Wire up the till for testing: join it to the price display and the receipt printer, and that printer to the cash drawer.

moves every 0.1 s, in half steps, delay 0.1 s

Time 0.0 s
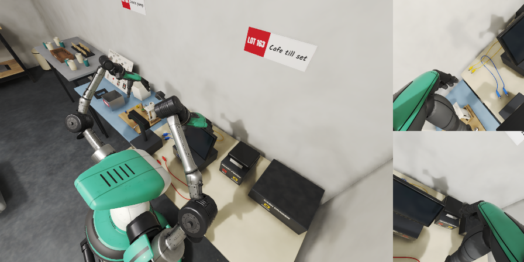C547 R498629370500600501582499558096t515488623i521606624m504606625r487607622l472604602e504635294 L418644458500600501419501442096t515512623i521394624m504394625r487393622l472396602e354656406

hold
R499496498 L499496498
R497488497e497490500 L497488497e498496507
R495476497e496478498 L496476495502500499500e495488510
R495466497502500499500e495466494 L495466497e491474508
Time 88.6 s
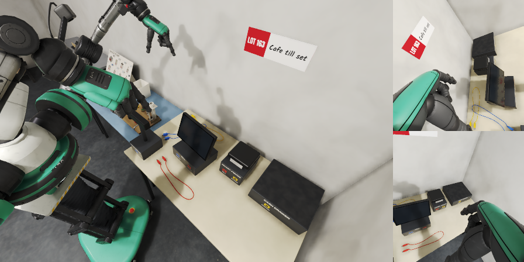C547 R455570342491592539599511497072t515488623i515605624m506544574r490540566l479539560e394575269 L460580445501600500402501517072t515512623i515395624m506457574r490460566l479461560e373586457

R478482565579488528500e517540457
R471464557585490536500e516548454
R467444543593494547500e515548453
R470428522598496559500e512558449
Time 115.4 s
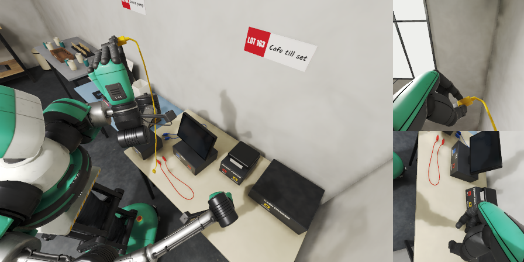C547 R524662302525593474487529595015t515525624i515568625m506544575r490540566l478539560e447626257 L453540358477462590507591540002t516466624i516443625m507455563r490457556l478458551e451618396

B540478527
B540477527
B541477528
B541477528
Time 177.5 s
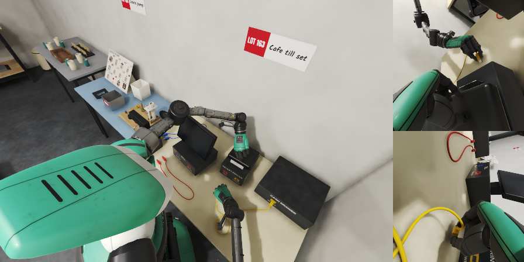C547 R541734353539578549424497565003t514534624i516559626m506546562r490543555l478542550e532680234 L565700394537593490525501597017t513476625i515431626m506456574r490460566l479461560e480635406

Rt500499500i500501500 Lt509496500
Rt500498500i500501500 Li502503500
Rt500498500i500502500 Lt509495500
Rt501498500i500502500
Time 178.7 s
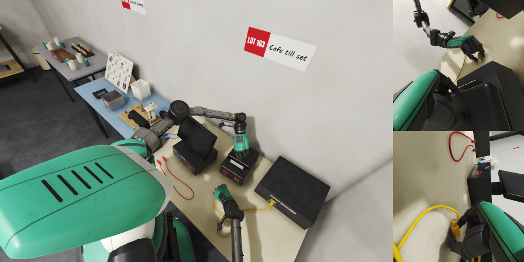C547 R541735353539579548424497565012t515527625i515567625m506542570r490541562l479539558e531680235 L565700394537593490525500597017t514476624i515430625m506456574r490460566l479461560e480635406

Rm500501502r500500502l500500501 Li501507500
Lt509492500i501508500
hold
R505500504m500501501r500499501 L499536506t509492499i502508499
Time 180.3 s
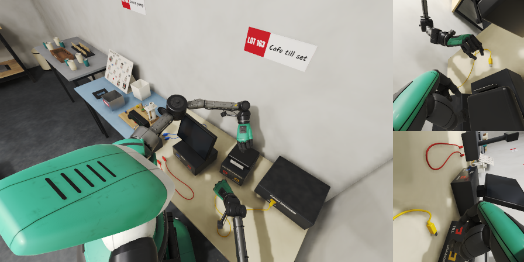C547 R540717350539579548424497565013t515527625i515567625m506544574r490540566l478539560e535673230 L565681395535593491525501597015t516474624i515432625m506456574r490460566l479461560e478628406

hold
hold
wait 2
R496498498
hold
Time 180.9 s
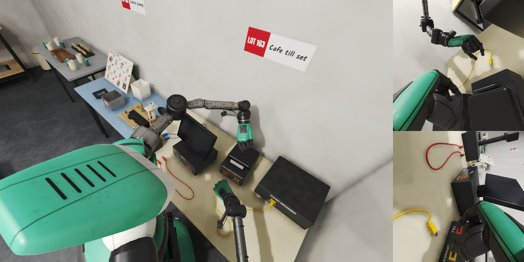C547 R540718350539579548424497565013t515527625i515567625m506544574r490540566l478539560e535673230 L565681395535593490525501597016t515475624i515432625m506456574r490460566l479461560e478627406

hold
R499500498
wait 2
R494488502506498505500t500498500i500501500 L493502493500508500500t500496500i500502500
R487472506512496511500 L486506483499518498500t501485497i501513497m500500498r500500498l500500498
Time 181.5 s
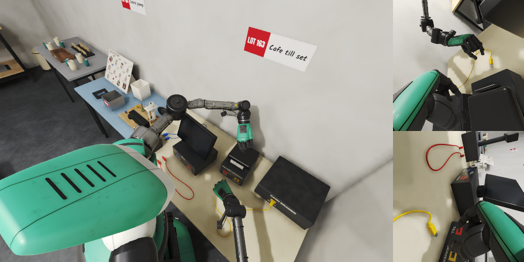C547 R539717350539579548424497565013t515527625i515567625m506544574r490540566l478539560e535673229 L565681395535593490525501597016t515475624i515432625m506456574r490460566l479461560e478627406

R480450509522494521500i500501500 L475512471499530496500t500496499i500503499m500501500r499500500l501500500
R472434512529492528500 L463516460499544496500t501486496i502513496m500500498r500500498l500500498e498500501
R470432506536490534500e490516492 L452520448499556496500t499507502i499494502m500500501r500500501l500500501e500498500
R476442497538490534500e465550481 L446522440497564495500e503500498
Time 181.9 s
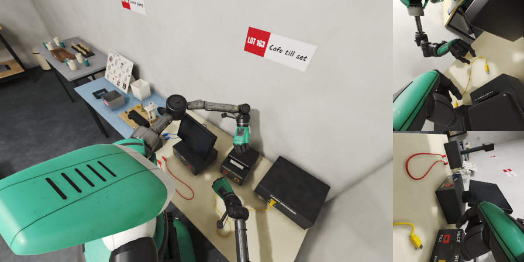C547 R535709352528576558423481561015t515525625i515568625m506544574r490540566l478539560e533675227 L561683390534593484541500591003t516466623i516439624m506457573r490460565l479461559e477628407

R497472478533492530500 L445524438495568493500
R513506459527492525500 L445524438497568492500m500500501
R527520447522494521500 L448526439498568494500
R527522445522494521500 L455528441497568495500
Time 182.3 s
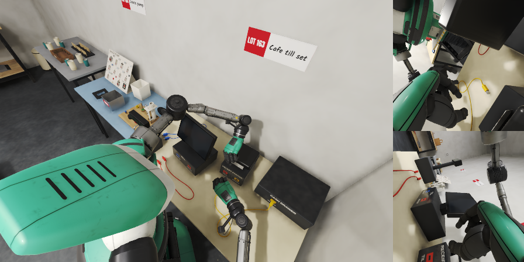C547 R531699351506563577428449547015t515525625i515568625m506544574r490540566l478539560e525686222 L549688377528591468578498562011t515472625i515435625m506456574r490460566l479461559e477628407

R521504456526494523500 L466536448497568495500
R511486470526492523500 L479542456498568494500e541508472
R504478485521494520500 L495552465498568494500e553514461
R498478494515496514500 L508558470498568494500e557520453
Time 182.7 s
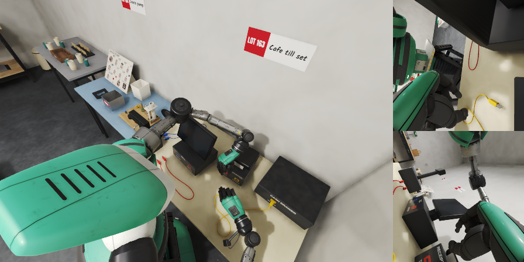C547 R535700341493548588436430533015t515525625i515568625m506544574r490540566l478539560e516694219 L540695365512589456598495517012t515472625i515434626m506456574r490460566l479461560e483630403

R499486498508498509500 L513562474497568492500e554522451
R500496500502498503500 L516564474497566492500e551524448
L516564474497566492500
L515566475498564494500
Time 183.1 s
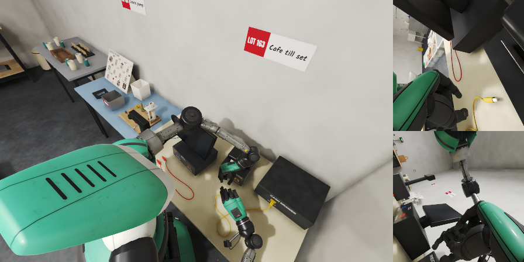C547 R535696340487538592442422524015t515525625i515568625m506544574r490540566l478539560e514695221 L541707358493588453594489467012t515472625i515434626m506456574r490460566l479461560e495634392

L514558481498552494500
L510552483498540494500
L506540488499526496500
L502526496501514497500
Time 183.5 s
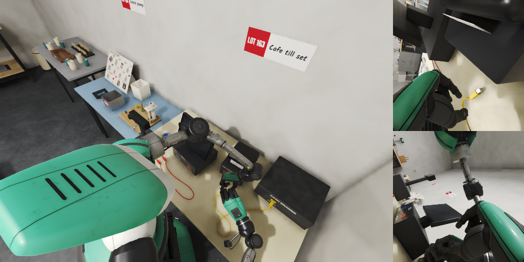C547 R535696340486538591442422524015t515525625i515568625m506544574r490540566l478539560e514695221 L544721354477588458571485431012t515472625i515434626m506457574r490460566l479461560e502640383

L500512500
hold
hold
hold
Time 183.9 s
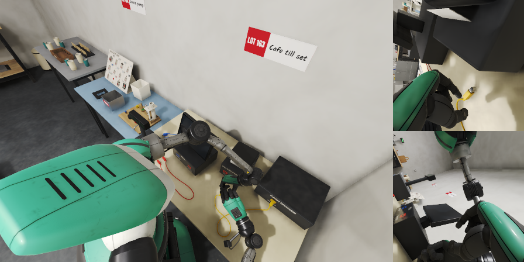C547 R535696340486538591442422524015t515525625i515568625m506544574r490540566l478539560e514695221 L544726353475588460564484425012t515472625i515434626m506457574r490460566l479461560e503642382

L498502504502502496500
L497508509504504492500
L494516516509506489500
L493520517511506488500
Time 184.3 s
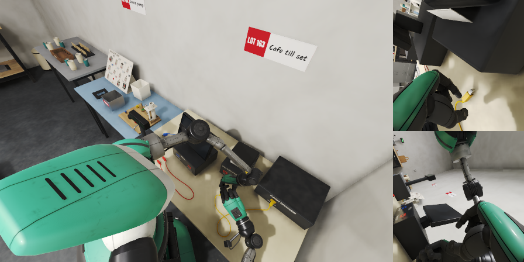C547 R535696340486538591442422524015t515525625i515568625m506544574r490540566l478539560e514695221 L544727354477590463562484423012t515472625i515434626m506457574r490460566l479461560e502641383

L494522512508504490500
L497522507504502495500t500497500i500503500
L499518503t501493499i501505499m500500499
L500512500t500497500i500502500m500500499
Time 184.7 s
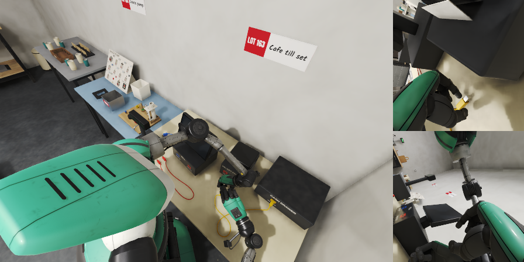C547 R535696340486538591442422524015t515525625i515568625m506544574r490540566l478539560e514695221 L543732357481593468559484421010t515471625i515436626m506457574r490460566l479461560e501641384

L500506500i500501500m500499500
Lt500501500m500500501
hold
Lt500496500i500502500
Lt500495500i500504500
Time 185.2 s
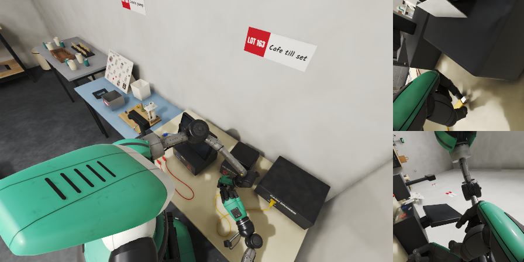C547 R535696340486538591442422524015t515525625i515568625m506544574r490540566l478539560e514695221 L543733357481593468559484421006t515468624i516438625m506456575r490460566l479461560e501642384

Li500505500
Lt500497499i500503499m500500499
Lt501491497i502509497m500500497r500500498l500500498
Lt502484494i503515494r500500497l501500497
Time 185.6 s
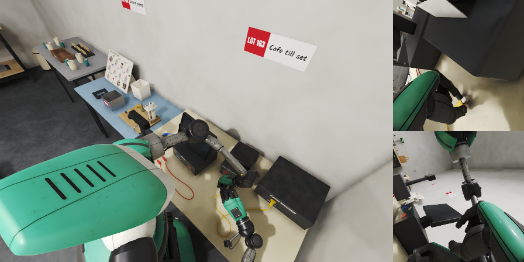C547 R535696340486538591442422524015t515525625i515568625m506544574r490540566l478539560e514695221 L543733357481593468559484421003t515466625i515440626m506456575r490460566l479461560e501642384

Lt501489496i502510496m500500497
Lt501493498i501507498m500500497r500500497l501499497
Lm500500497r500500497
Lm500500497l500500498
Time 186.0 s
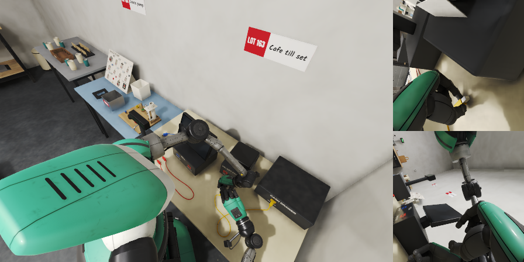C547 R535696340486538591442422524015t515525625i515568625m506544574r490540566l478539560e514695221 L543733357481593468559484421001t515464624i516441625m506456571r490460563l479461556e501643384

Lm500500497r500500497l500500498
R500496500
R500484500 L500494500m500500497r500499497l500499498
R504470502 L500486500
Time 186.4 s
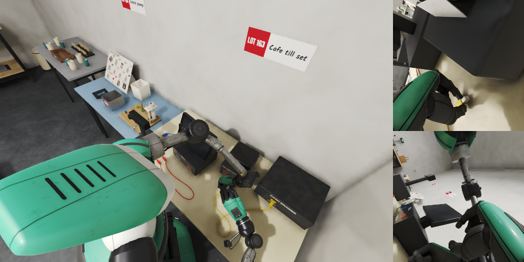C547 R535696340486538591442422524015t515525625i515568625m506544574r490540566l478539560e514695221 L543733357481593468559484421001t515464624i516440625m506456567r490460559l479460553e501642384

R518462505e521484502 L500470500498498497500m500500497l500499498
R536464507e528480512 L501456502495494493500r500499499
R556484507e528484527 L504440502489488488500t502492497i501509497m500499498l500499499
R567504512e526488541 L505426504482480481500t502490497i501511496r499499499e458454551
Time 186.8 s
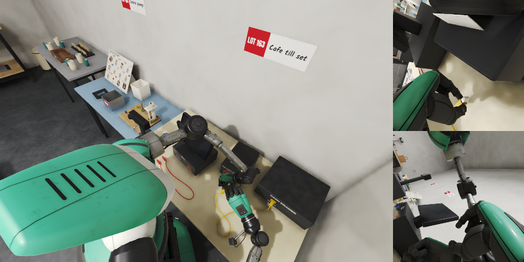C547 R541689341486539591442422524015t515525625i515568625m506544574r490540566l478539560e518692222 L543726357486593465561480423001t515464624i516440625m507456564r490459557l478459551e500639387

R563526514e520492547 L509416506475472474500t502488496i502513495r499499499
R553536517 L515410507468466468500t502486495i502514494
R532532514 L519422506468468468500t502484494i503515494r500499499
R514520513 L521438505473472472500t502482493i502517493
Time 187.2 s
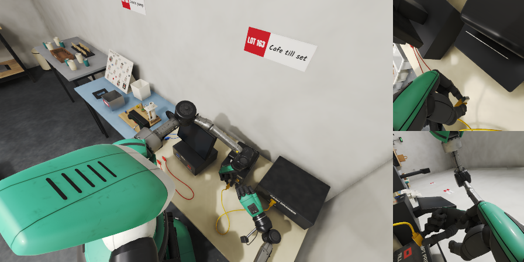C547 R553694344486538591442422524015t515525625i515568625m506544574r490540566l478539560e523690231 L547708357514584448568454443001t516464624i516441625m507455563r490458556l478458551e488630400

R503510508 L521458502481478479500t502485495i502514495
L517476500486486487500t501492497i501509497m500500499
L510492500494494495500t501494498i501507498
L503498501
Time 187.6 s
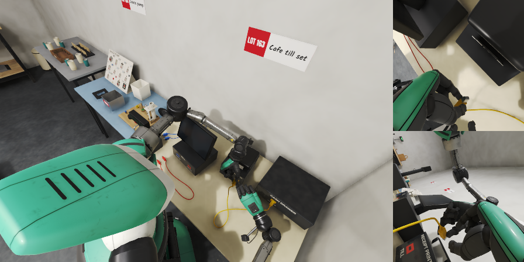C547 R554696345486538591442422524015t515525625i515568625m506544574r490540566l478539560e523690235 L552700358532574441567438459001t515464624i516441625m507455563r490457556l478458551e478629406

L500500500499500498500
hold
L498500501500500500500
hold
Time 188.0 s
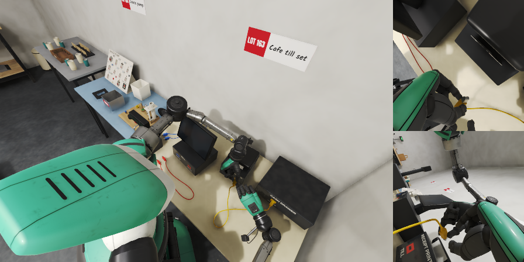C547 R554696345486539591442422524015t515525625i515568625m506544574r490540566l478539560e523690234 L552700358533573440567437460002t515465624i516441625m507455562r490457556l478458551e478630407

hold
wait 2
R496502505501500504500
R492506510500498507500
R487512516500498510500
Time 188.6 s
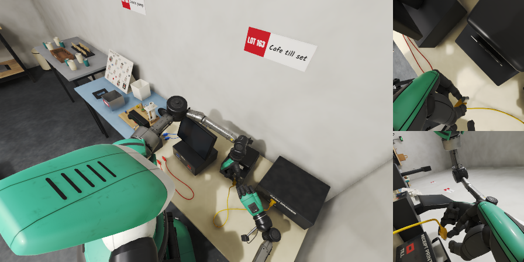C547 R554696345486538591442422524015t515525625i515568625m506544574r490540566l478539560e523691235 L552700358533573441567438460002t515465624i516441625m507455562r490457556l478458551e478630407

R483514521500498510500
R482516523501498509500e487514526
R485514520501498504500t500504500i500497500e485512525
R489510515t501505499
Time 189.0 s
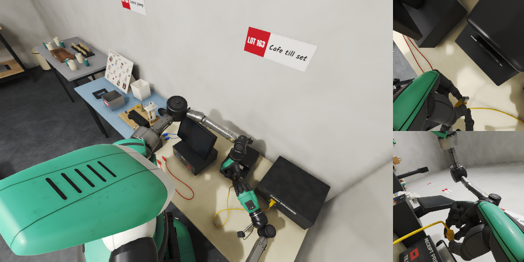C547 R551699350482537591448418523015t515525625i515568625m506544574r490540566l478539560e521693239 L552700358533573441567438460002t515465624i516441625m507455562r490457556l478458551e478630407

R494506509t502515496i502486496m500500498r500500498l501500498
R498502504t500502500i500497500m500499500r500500501l501500500
Rt500510497i501490497m500500499r500500499l500500499
Rt502520493i503481493m500500497r500501498l500500498
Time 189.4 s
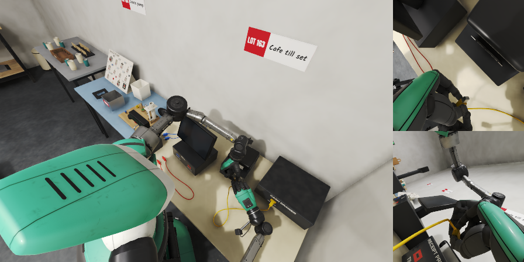C547 R549701352481537591449417523004t516533623i516561624m506544573r490540565l479539559e520694242 L552700358533573441567438460002t515464624i516441625m507455562r490457556l478458551e478629407

Rt503530486i505472486m500500497r500500497
Rt503528487m500500497r500500497l501500497
Rt503529486i505472486m500500497r500500497
Rt503529487m500500497l501501498
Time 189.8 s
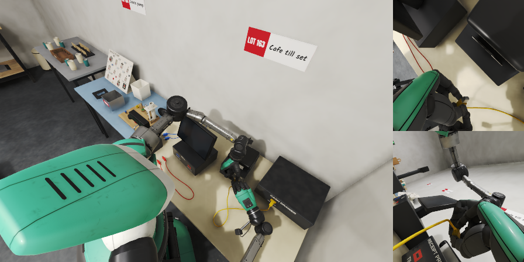C547 R549701352481537591448417523001t516535623i517559624m506544571r490540563l479539557e520694242 L552700358533573441567438460002t515464624i516441625m507455562r490457556l478458551e478629407

Rm500500497r500500497l500501498
Rt504529487m500500497l500500498
Rm500500497r500501497l500500498
hold
